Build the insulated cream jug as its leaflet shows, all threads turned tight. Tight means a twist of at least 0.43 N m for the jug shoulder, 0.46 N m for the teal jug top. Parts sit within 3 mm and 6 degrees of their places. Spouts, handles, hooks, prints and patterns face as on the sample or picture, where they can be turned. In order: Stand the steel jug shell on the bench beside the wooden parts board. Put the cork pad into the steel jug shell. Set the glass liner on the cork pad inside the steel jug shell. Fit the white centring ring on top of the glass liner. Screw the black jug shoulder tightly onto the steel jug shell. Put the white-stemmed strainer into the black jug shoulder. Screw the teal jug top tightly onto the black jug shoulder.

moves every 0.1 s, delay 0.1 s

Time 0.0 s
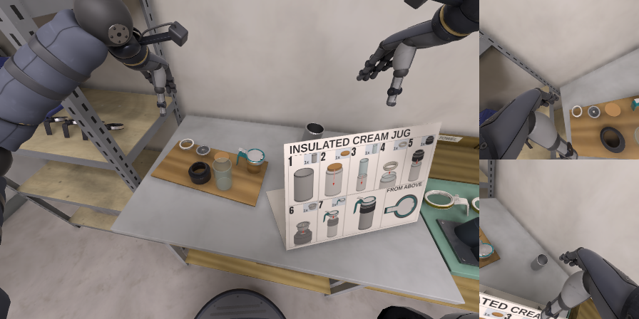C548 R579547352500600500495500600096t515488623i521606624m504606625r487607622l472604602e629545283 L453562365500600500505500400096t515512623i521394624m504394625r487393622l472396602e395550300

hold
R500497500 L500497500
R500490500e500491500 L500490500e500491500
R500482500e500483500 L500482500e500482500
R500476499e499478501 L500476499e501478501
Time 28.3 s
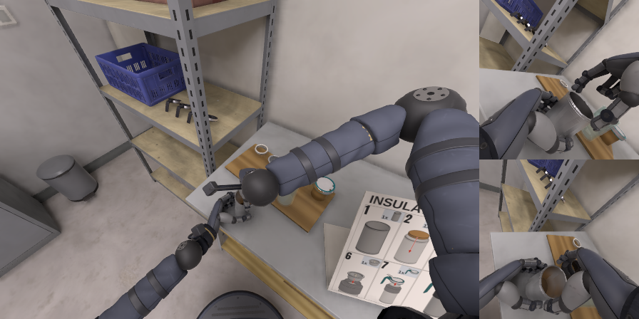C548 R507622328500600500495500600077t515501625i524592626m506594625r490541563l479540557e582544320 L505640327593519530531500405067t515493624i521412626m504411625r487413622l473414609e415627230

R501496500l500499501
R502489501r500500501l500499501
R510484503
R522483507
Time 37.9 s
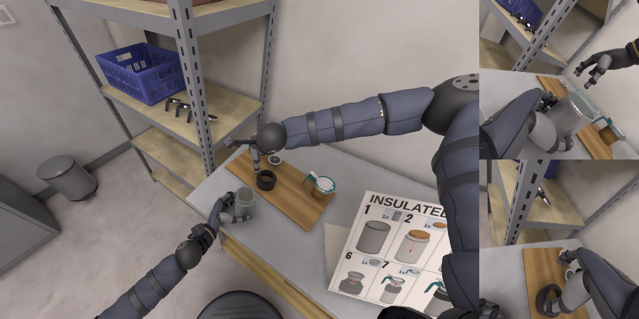C548 R516619363500600500495500600078t515500624i524594626m506593626r491540565l479539559e589538316 L505639327593519530531500405067t515493624i521412626m504411625r487413622l473414609e415627231

R514519551e487514507
R514519551
R513519551
R512520548
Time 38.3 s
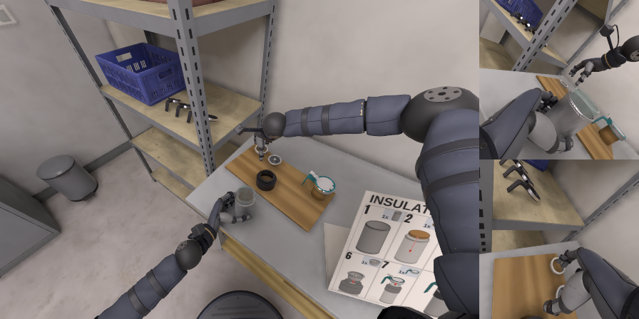C548 R522626382500600500495500600078t515500624i524594626m506593626r491540565l479539559e585544319 L505639327593519530531500405067t515493624i521412626m504411625r487413622l473414609e415627231

R511520543500500499500
R507520531
R503518516501500500500
R500514505
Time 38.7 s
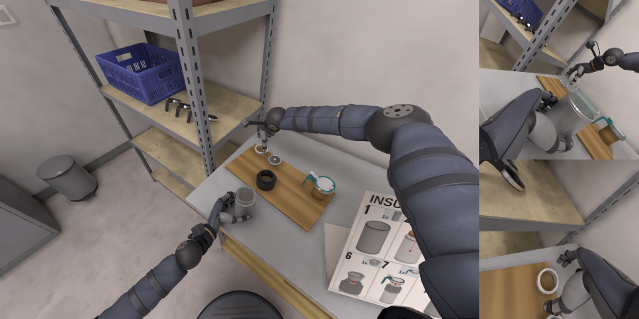C548 R527635402500600499495501600078t515500624i524594626m506593626r491540565l479539559e576554321 L505639327593519530531500405067t515493624i521412626m504411625r487413622l473414609e415627231

hold
R499502499
R500500500
hold
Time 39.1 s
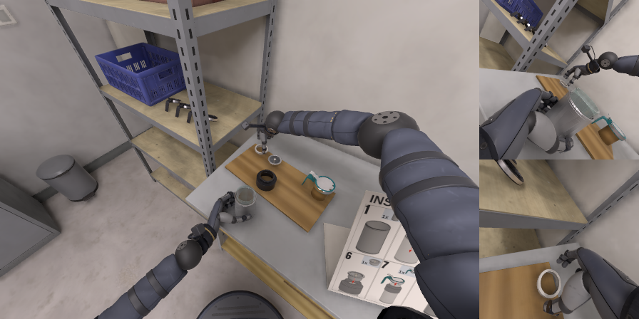C548 R527638404500600500494500600078t515500624i524594626m506593626r491540565l479539559e574557321 L505639327593519530531500405067t515493624i521412626m504411625r487413622l473414609e415627231

hold
hold
R500507499
R500514499
R500516499
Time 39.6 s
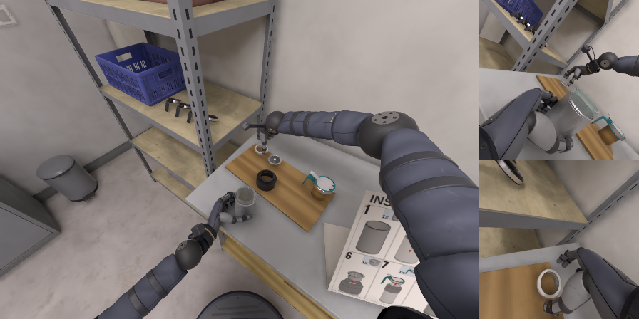C548 R527639404500600500495500600078t515500624i524594626m506593626r491540565l479539559e574557321 L505639327593519530531500405067t515493624i521412626m504411625r487413622l473414609e415627231

R500514500
R500508500
hold
hold
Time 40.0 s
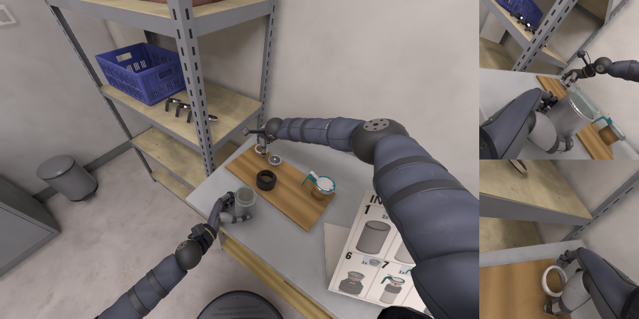C548 R527645404500600500495500600078t515500624i524594626m506593626r491540565l479539559e572561321 L505639327593519530531500405067t515493624i521412626m504411625r487413622l473414609e415627231

Rt500505500i499497500m500496500
Rt500512500i499489500m500488500
Rt500512500
Rt500505500i500490500m500495500
Rt500499500i500496500
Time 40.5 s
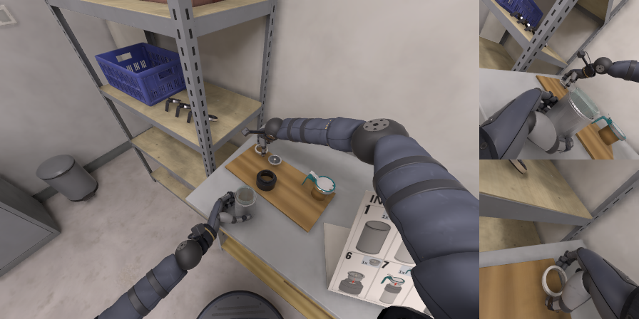C548 R527645404500600500495500600059t515510624i523585626m506583626r491540565l479539559e573561321 L505639327593519530531500405067t515493624i521412626m504411625r487413622l473414609e415627231

Rt500502500i500501500m500498499
Rt500508500i500500499m500496499r500501499l500500498
Rt500511500i500499500m500495499r500500497
Rt500509500i500497500l501500497
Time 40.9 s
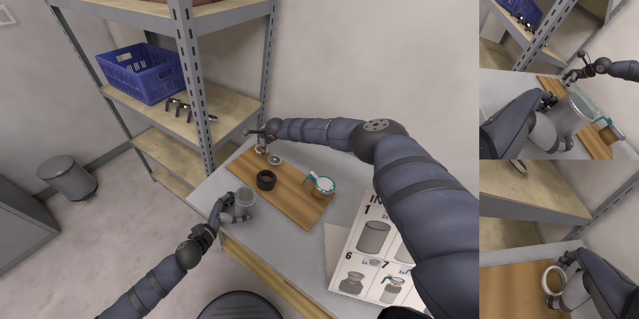C548 R527645404500600500495500600058t515510624i524583626m506582625r491540565l479539559e573561321 L505639327593519530531500405067t515493624i521412626m504411625r487413622l473414609e415627231

Ri500495500m500494499r500500497
R499499499r500500497l501501497
R499492499
R499485496t501509499r499500497l500500498
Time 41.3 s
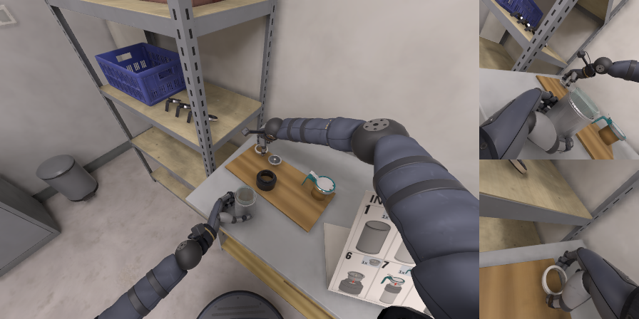C548 R527645404500600500495500600056t515511625i524583626m506582625r491540562l479539556e573561321 L505639327593519530531500405067t515493624i521412626m504411625r487413622l473414609e415627231

R497479486l500500498
R494477474r500501497l500500498
R490477463
R487479456r500501498l500501499
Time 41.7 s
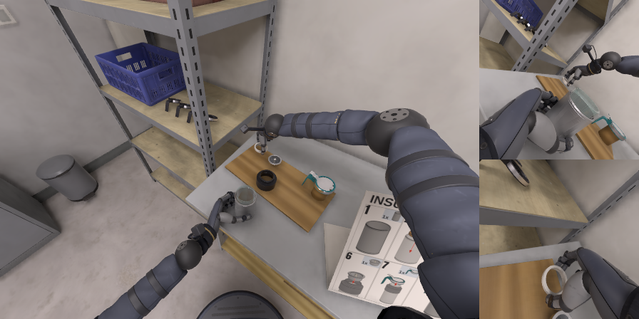C548 R526637398500600500495500600056t516511624i524583625m506582625r490540558l479540553e578553321 L505639327593519530531500405067t515493624i521412626m504411625r487413622l473414609e415627231

R487481453
R487482452
R487482452r499501499l500501499e510482495
R486481452e506482496
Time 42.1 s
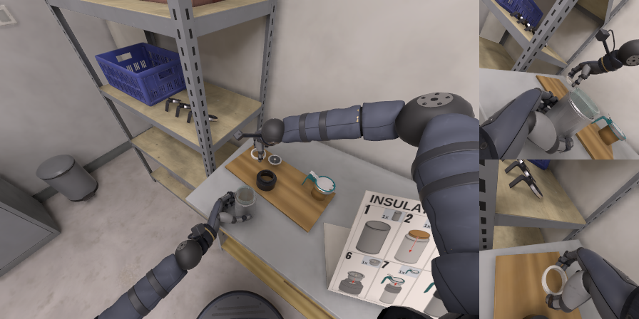C548 R521629378500600501495499600056t516511624i524583625m506582625r490541557l479541552e586545318 L505639327593519530531500405067t515493624i521412626m504411625r487413622l473414609e415627231

R486481452e505483496
R486481452
R487482452
R487482452
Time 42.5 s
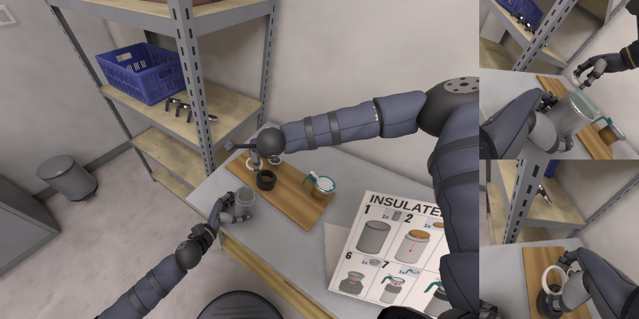C548 R515620358500600501495499600056t516511624i524583625m506582625r490542556l478541551e588538317 L505639327593519530531500405067t515493624i521412626m504411625r487413622l473414609e415627231

R486482452
R486482453
R488488459
R490495467
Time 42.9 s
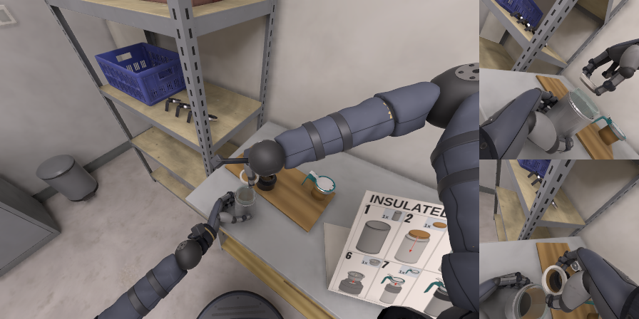C548 R509612338500600501495499600056t516511624i524583625m506582625r490542556l478541551e586533317 L505639327593519530531500405067t515493624i521412626m504411625r487413622l473414609e415627231

R494503480
R498508492
R500508498
hold
